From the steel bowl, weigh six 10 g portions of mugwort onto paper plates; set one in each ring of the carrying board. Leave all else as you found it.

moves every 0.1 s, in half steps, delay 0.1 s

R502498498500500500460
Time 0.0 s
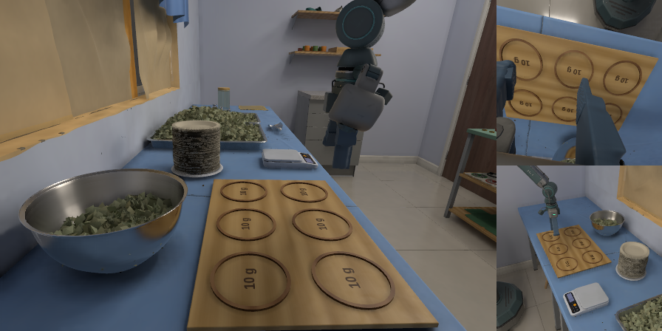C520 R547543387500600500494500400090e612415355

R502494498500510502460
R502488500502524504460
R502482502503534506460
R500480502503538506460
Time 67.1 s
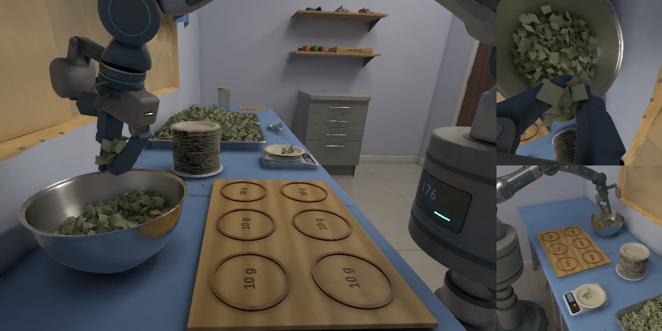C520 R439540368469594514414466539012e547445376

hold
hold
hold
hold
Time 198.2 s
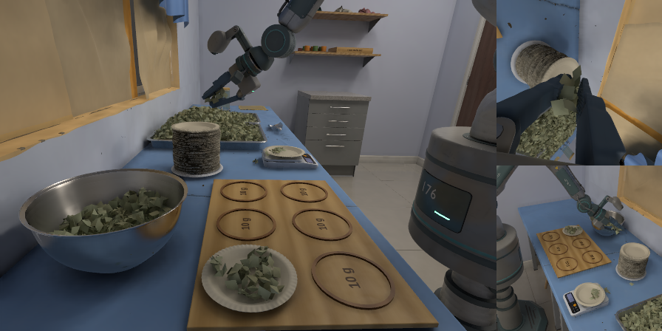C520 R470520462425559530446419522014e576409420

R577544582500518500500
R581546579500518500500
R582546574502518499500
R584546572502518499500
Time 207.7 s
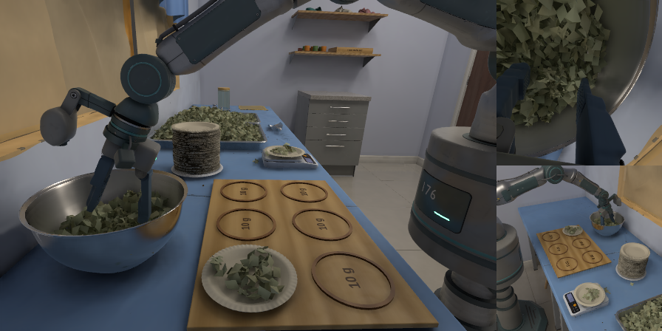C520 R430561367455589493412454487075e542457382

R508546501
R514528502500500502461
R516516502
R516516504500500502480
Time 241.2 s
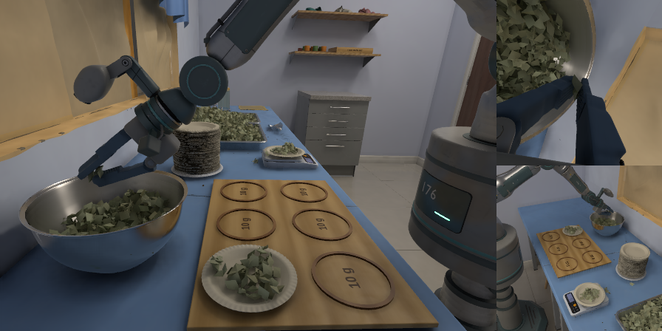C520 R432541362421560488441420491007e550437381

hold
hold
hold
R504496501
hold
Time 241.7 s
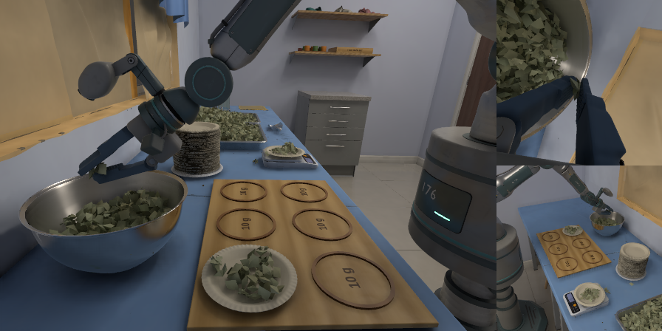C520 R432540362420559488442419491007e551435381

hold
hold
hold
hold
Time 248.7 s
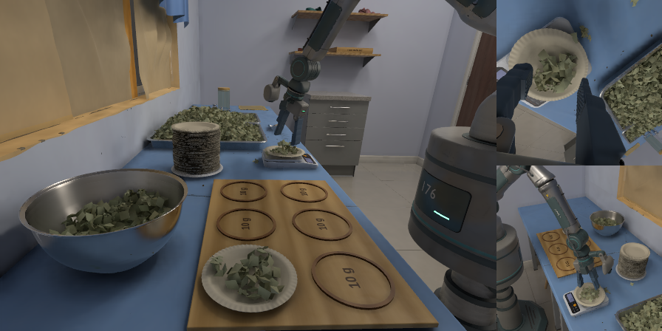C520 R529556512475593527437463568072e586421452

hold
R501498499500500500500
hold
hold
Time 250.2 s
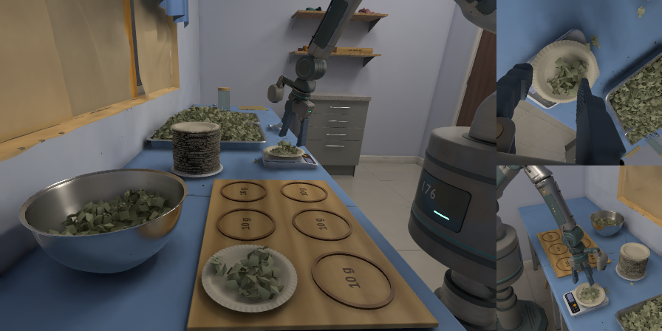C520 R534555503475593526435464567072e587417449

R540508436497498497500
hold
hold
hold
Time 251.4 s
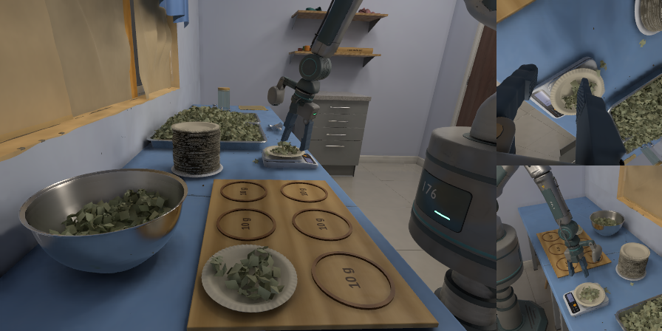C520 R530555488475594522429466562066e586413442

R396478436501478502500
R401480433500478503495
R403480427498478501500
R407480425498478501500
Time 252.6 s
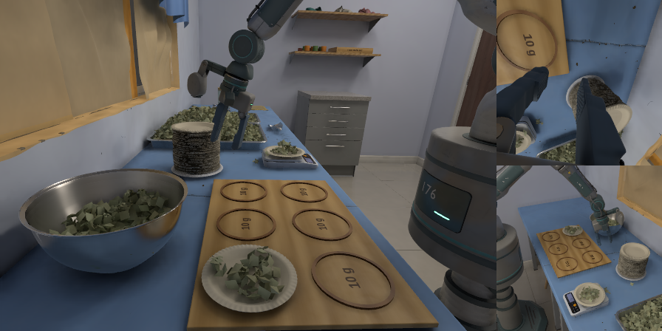C520 R475545441468594510410466527051e565420417

R436482398500480500500
R441482395499482502496
R445484393498482502500
R448482391498482502500
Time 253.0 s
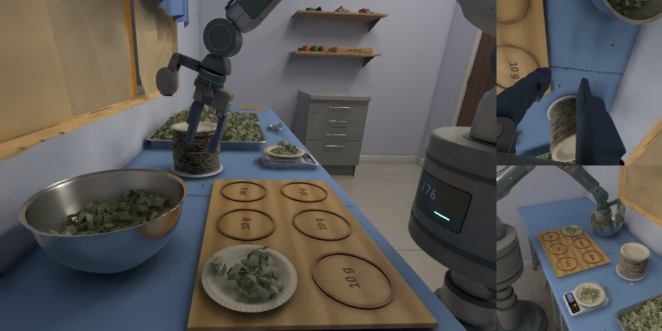C520 R463543421467594506407466515047e559423408

R451482388500482500500
R455482388500482500495
R460482387498482502500
R464484386498482502497
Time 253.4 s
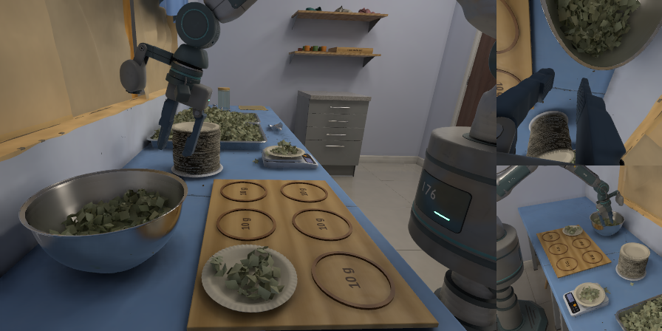C520 R453540399467594502406467503042e555427397

R467486383498482502500
R469490382500482500500
R474504385500482500500
R479512392500484502500
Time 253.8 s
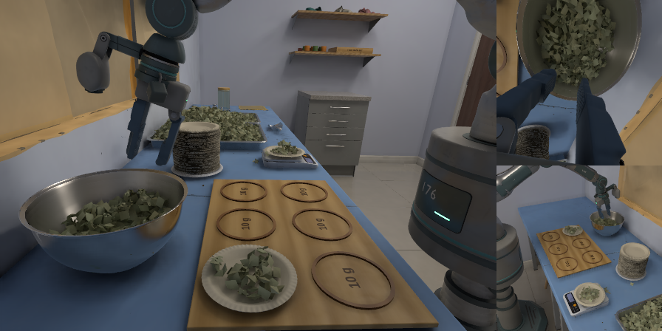C520 R446538375467594498406466491039e552432387

R491512431498490502500
R498502471
hold
hold
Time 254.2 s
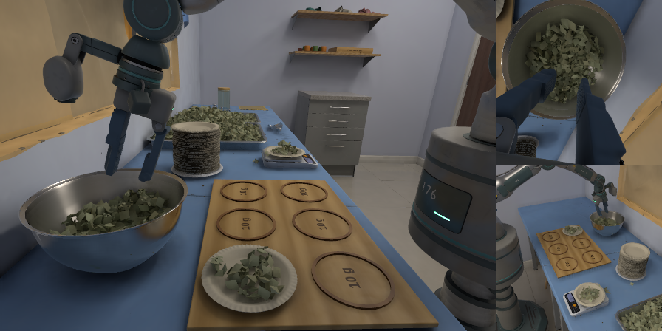C520 R444540363466594495407466486039e550437380

hold
R502498502
hold
R503498505
R503498505
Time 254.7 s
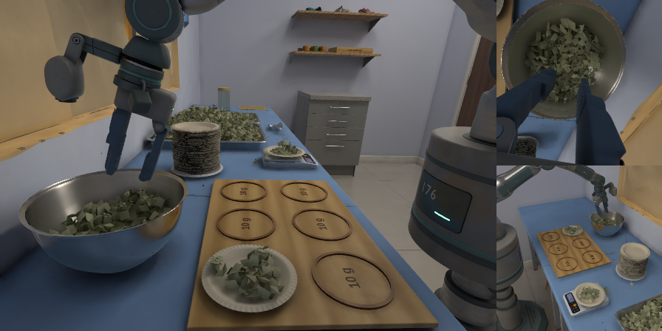C520 R444540363466594495407466486039e550437380

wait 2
R502498500
hold
R487516504499500504500
R464550513498500512500
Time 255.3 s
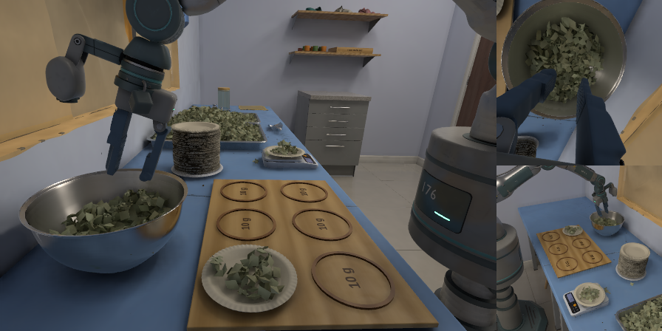C520 R444540364466594495407466486039e550437381

R446582521497500518500
R446592523497500520500
R461586517498500516500
R478580511499500510500
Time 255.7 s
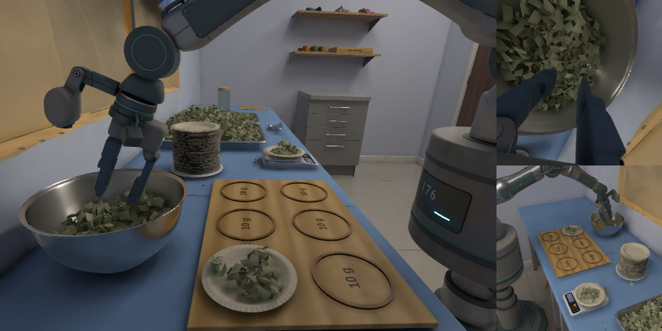C520 R435554367458590493411457486039e545449382

R491576505
R500574502
R506560501500502502482
R510540501
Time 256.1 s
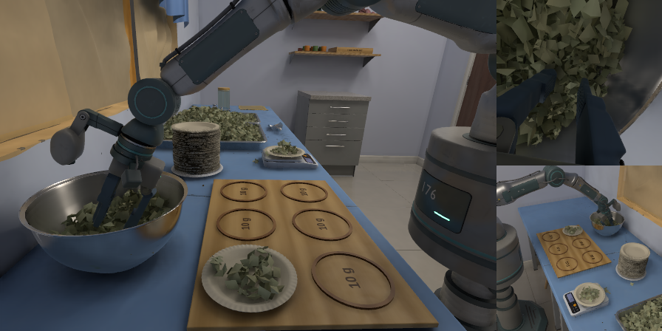C520 R431570368454589493412454487039e541461383

R514524502500500502469
R514520502
R512516502
hold
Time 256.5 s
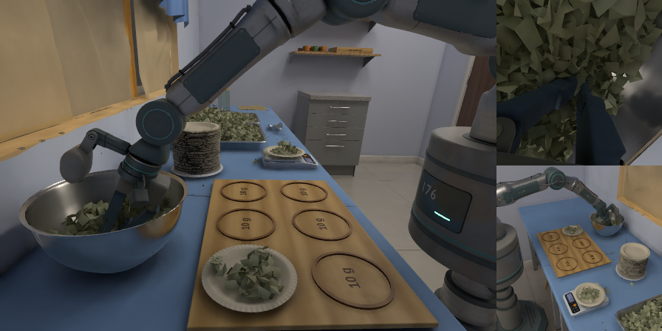C520 R433577368454588493413453487006e540464383

R504502501
hold
R502480500
R502446500
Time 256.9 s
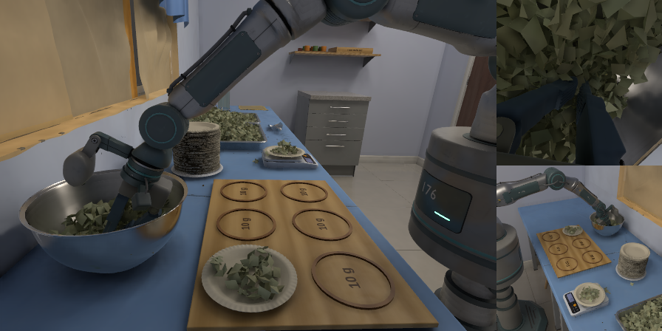C520 R434578368453588493413453487005e540464383

R500414500499500504500
R500400498499500508500
R499408492497500518500
R498420486496500528500
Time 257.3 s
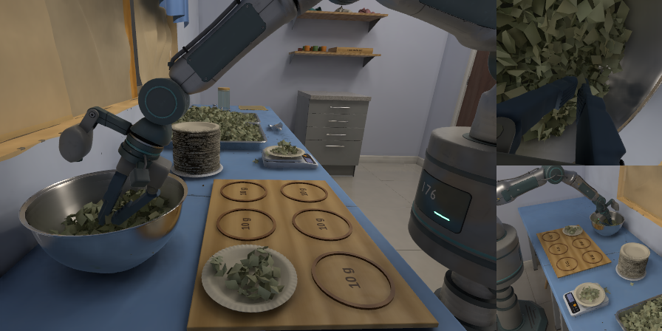C520 R434565368451587493414451487005e543453383

R497434481495500532500
R496442487497500532500
R495448491498502530500
R496446487495500532500
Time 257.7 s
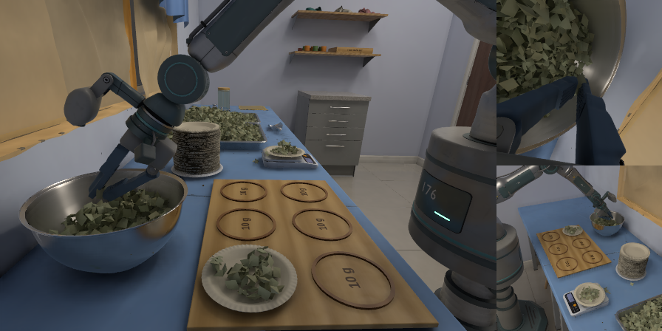C520 R433551365435575490426434489005e548441382

R496440481493498533500
R500454486495498525500
R501478494
R500494500
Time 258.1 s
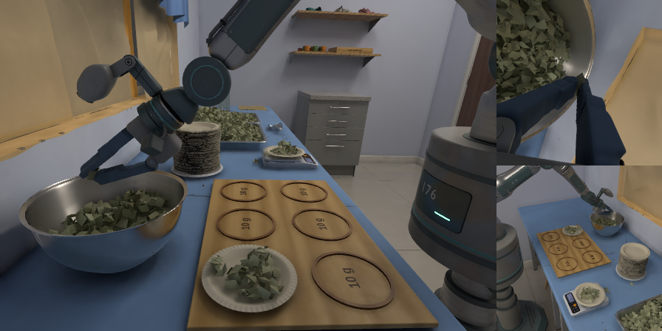C520 R432541362421560488441420491005e551436381

hold
hold
hold
hold
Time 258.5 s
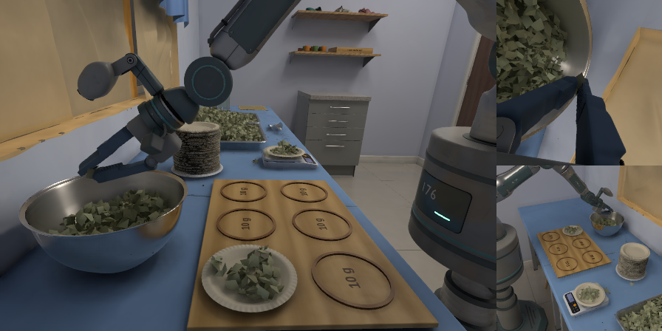C520 R432540362420559488441419491005e551435381

R504496501
hold
hold
hold
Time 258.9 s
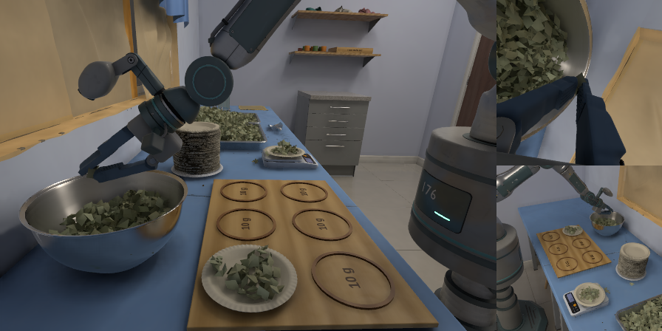C520 R432540362420559488441419491005e551435381

R502498500
hold
hold
hold
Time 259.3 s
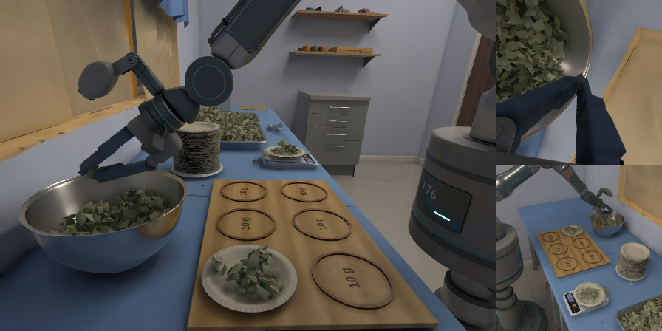C520 R432540362420559488441419491005e551435381

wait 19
R504494513500502502500
R506490529500504502500
R509484554500508500500
R510478574500510500500
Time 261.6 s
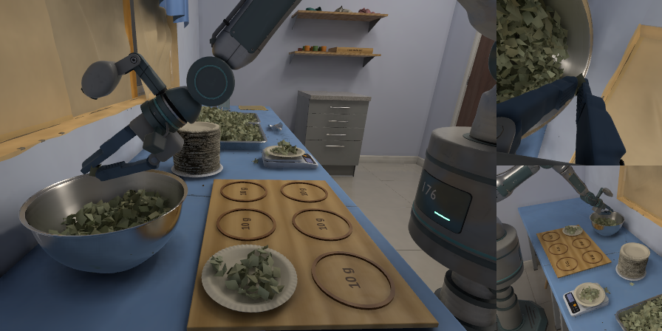C520 R432540364420559489442419492005e551434382

R515474594500514500500
R520470606500514500500
R526470614500516500500
R528468616500516500500
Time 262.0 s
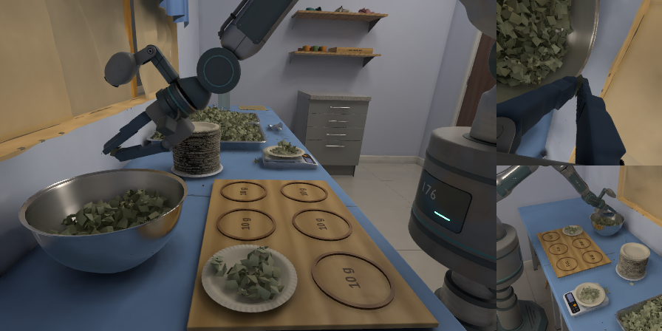C520 R435535381419559495441419497005e554429389

R531468613502518500500
R533468612502518500500
R538468611500516500500
R541470610500516500500
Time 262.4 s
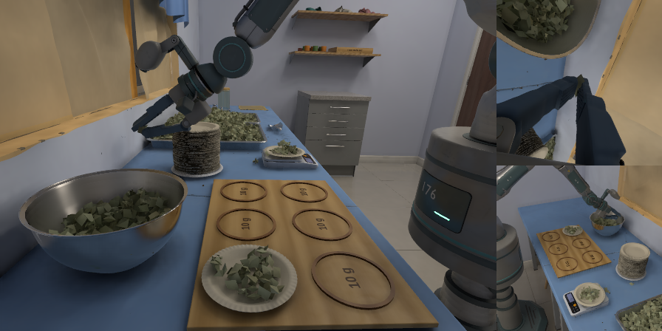C520 R440529404419558505442419503005e559423398

R546468608500518500500
R547468605502518500500
R550466604502518498500
R553468602500518500500
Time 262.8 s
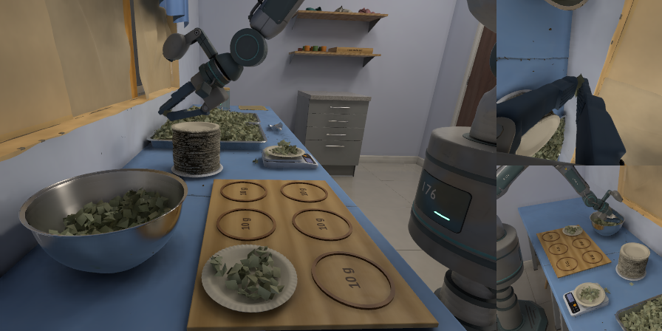C520 R449524426420558513442419510005e565416407

R558468600500518500500
R563476600500518500500
R564484599502518499500
R568500599502518499500
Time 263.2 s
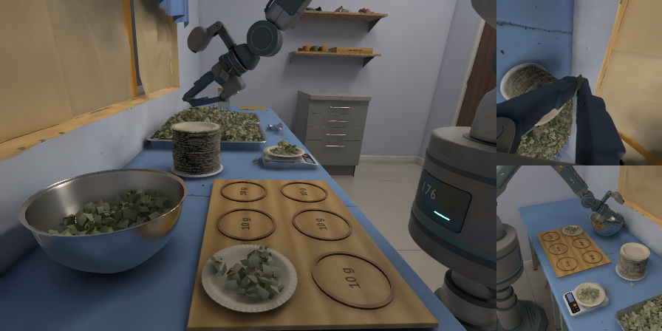C520 R460518446422559523444419517005e572411414

R570516595502518499500
R572528591500518500500
R575538584500518500500
R577542580500518500500
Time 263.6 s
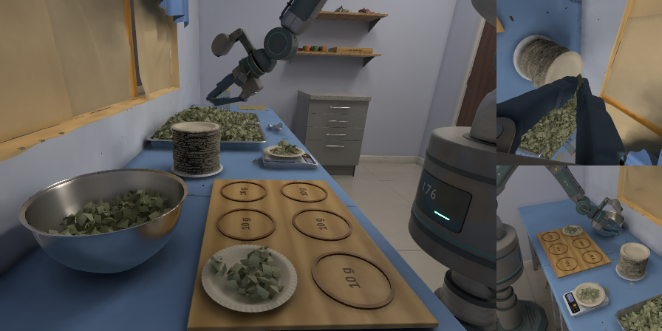C520 R473521466425559532446419523005e577410421

R579544578502520499500
R581542575502520499500
R584542573502518499500
R584544571500518500500
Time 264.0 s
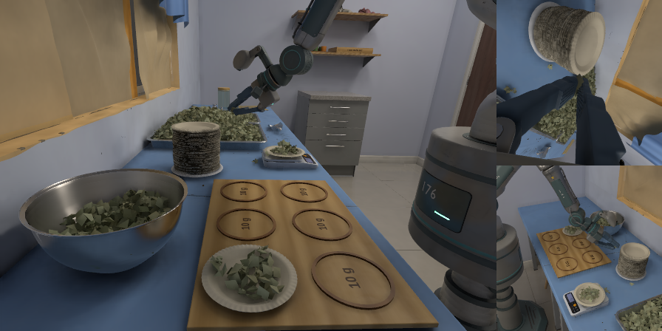C520 R488530482430559541450419530005e578412430

R588544567500518500500
R590544565502518499500
R593544561502518499500
R592544558502520499500
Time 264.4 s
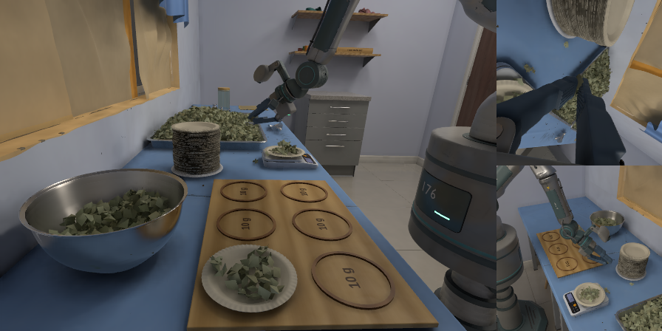C520 R505539496435559549453419536005e580416440

R594546555500520500500
R592548550500518500500
R578554539500516500500
R555554524500512497500
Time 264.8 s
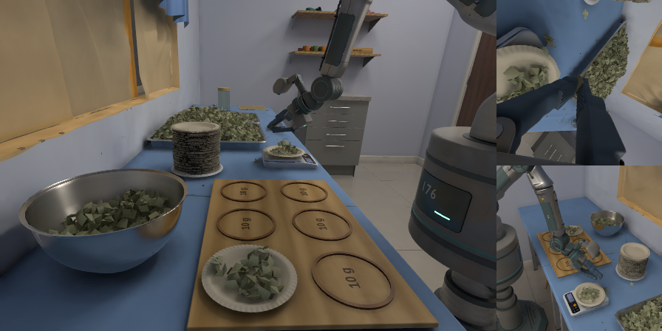C520 R523549508442559556458419541005e583421450

R531540508490506487500
R518518495478502480517
R508490494472500474500
R503478497470500473533
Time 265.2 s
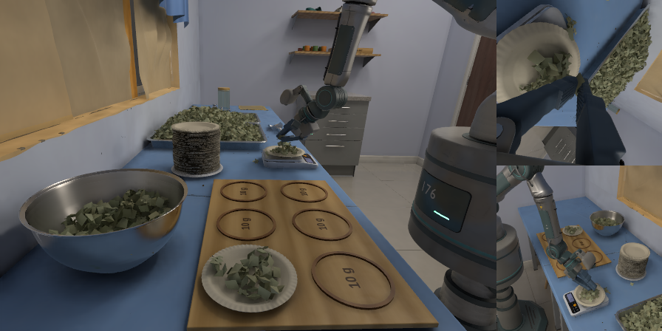C520 R531558511449566555455425549005e584425454

R493476505470500473500
R489482509469500472530
R484492515469500472500
R485498516472500474520
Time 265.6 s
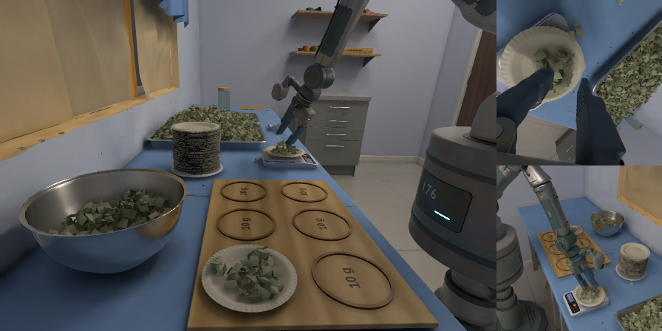C520 R530555512464584539443446562052e587419451

R492502512482500484500
R499498504493500493500
R503496497
hold
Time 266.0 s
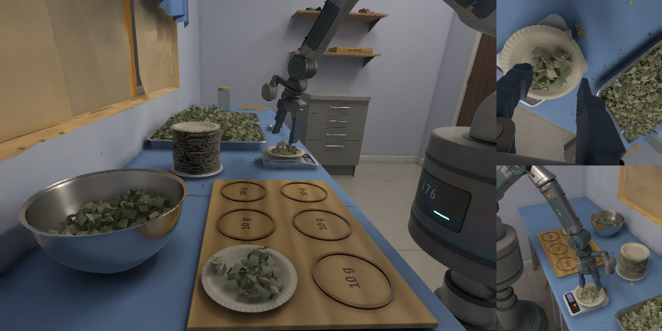C520 R527555515475593527437463568072e585422452

hold
hold
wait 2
R501498496
hold
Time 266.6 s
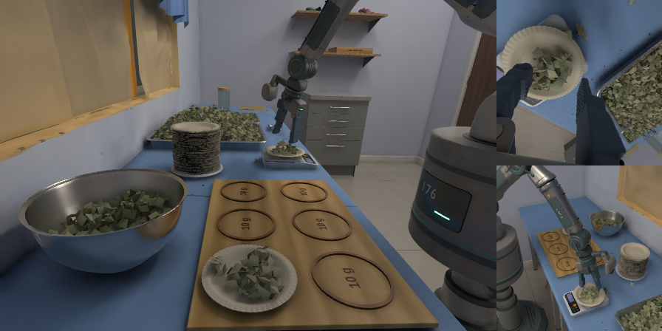C520 R527555514475593527437463568072e585422452

hold
hold
R517494472
R533492446499498499500
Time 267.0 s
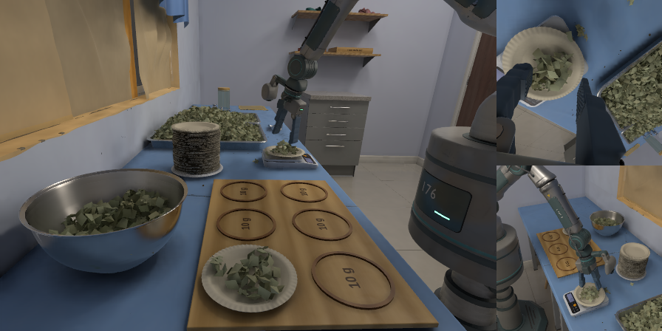C520 R527555514475593527437463568072e585422452

R546496426497496497500
R548504424497496497500
R549512425497496497500
R545512430497496497500
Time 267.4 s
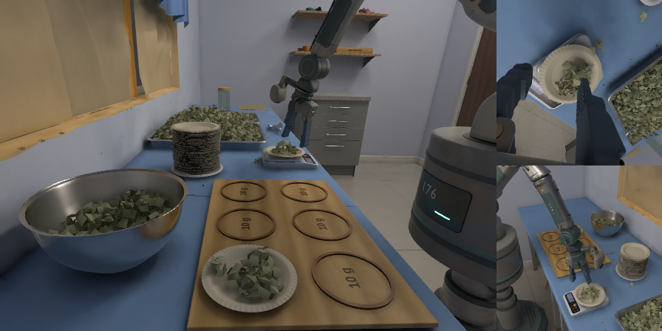C520 R536556500475593526435464567072e588416448

R532506453
hold
hold
hold
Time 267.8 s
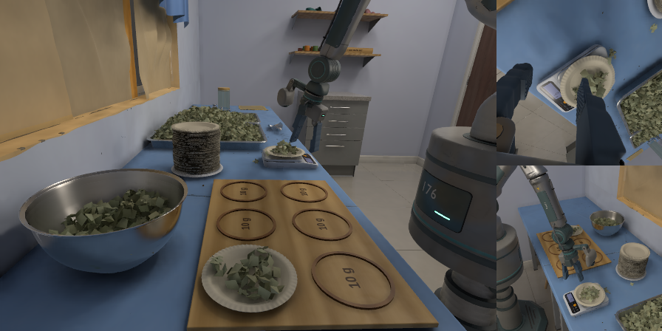C520 R541557492476594525434466566072e589413445

hold
R459490479500492500497
R416482460500482500496
R390480446500478500500
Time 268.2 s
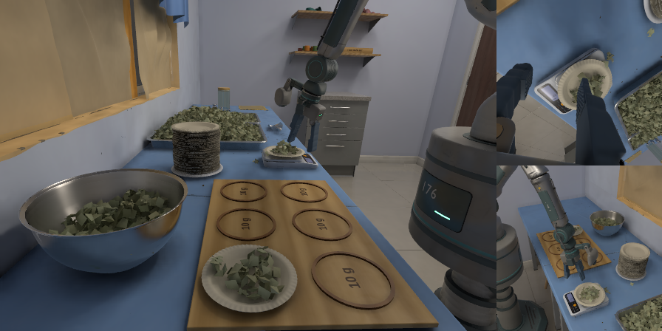C520 R536556490475594523431466564069e588413444

R392480441500478500500
R396480436498478501500
R398480432500478503497
R402480430500478503500
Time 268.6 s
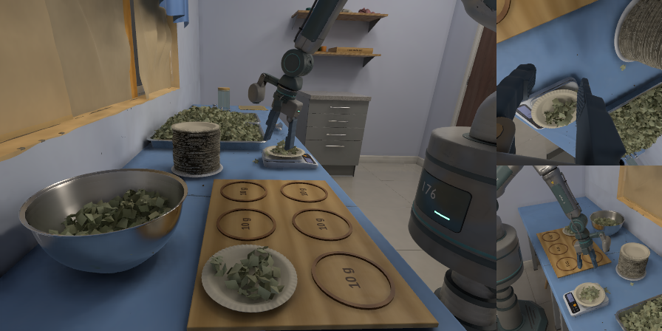C520 R515553479473594519422467553066e580414436

R407480425501478502500
R409480420500480500500
R412482417498480501497
R414482414498480501500
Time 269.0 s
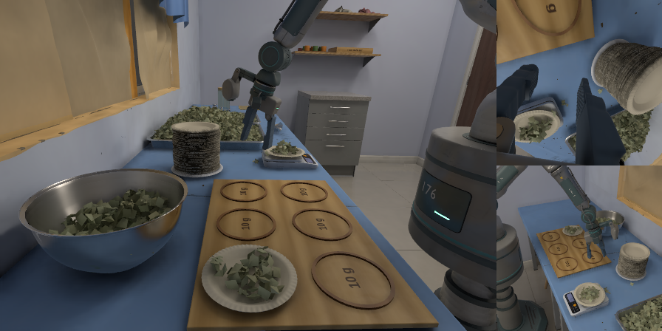C520 R496549464470594516415466541063e572416428

R420482412499480503500
R422480407501480502500
R426482405499480503496
R429482402498480501500
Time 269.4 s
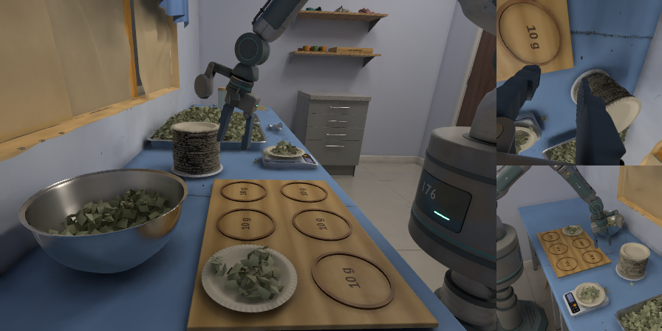C520 R479546446468594511411466529059e566419419

R433482402498480501500
R438482397501482502500
R441484395500482502500
R444482391498482502500
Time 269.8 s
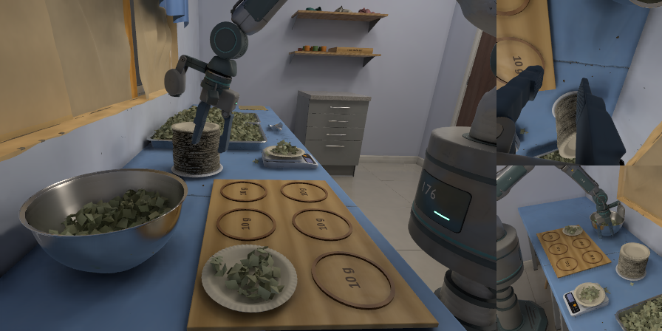C520 R466544426467594507408466518058e561422410

R448482392498480500496
R453484390498482500500
R455484388500482502495
R458482387500482502500
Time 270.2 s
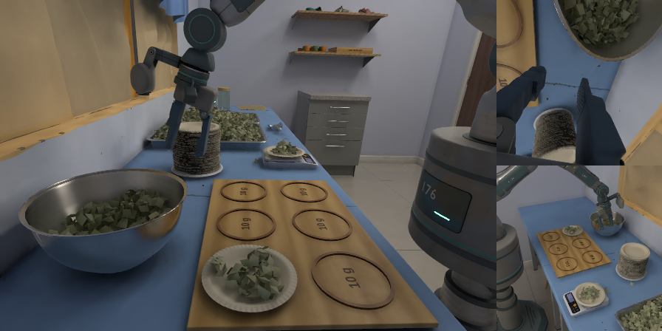C520 R455541404467594502406467506053e556426400

R464484386500482502497
R467486385498482500500
R471490384498482500500
R474502383498482502500
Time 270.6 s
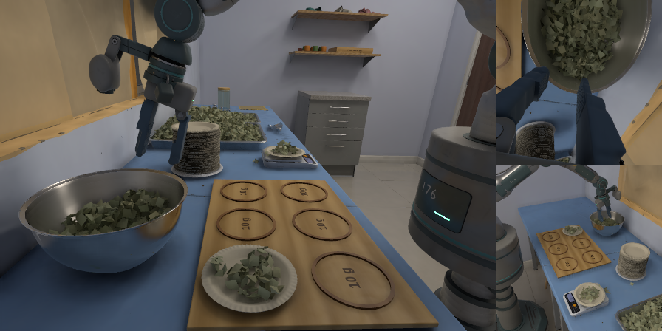C520 R448538381467594498406467494050e553430390

R479512392498484502500
R489512431
R495504473
hold
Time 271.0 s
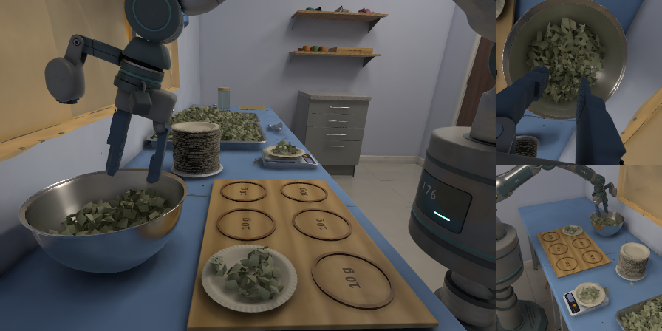C520 R444540363467594495407466486050e550437381

hold
hold
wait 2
R504496503
R503496505
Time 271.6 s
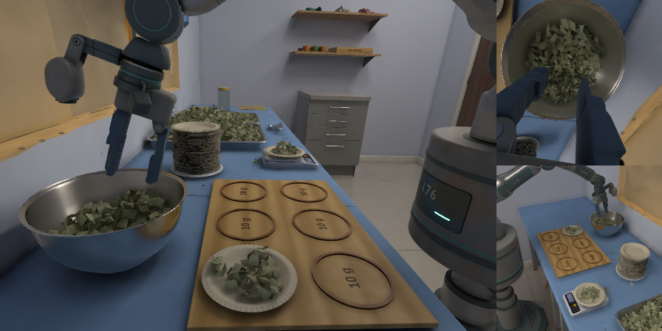C520 R444540363466594495407466487050e550437380

hold
hold
hold
R483528520501500496500
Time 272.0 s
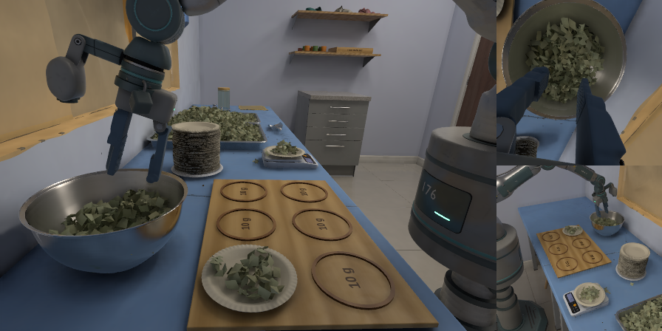C520 R444540364466594495407466487050e550437381

R464558539501500494500
R454582552501500490500
R457578548501500492500
R473576537
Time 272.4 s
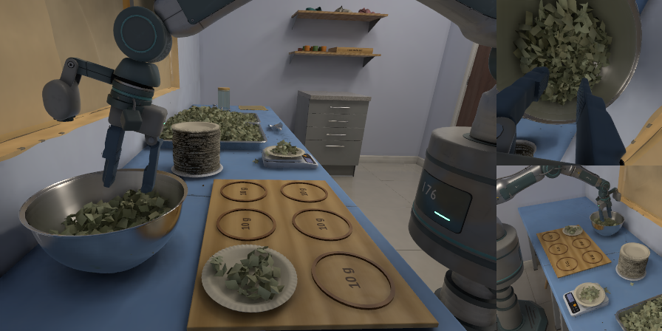C520 R438550370470595495406470486050e544450383

R484574524500500498500
R494570511
R500564502502500502485
R508546501
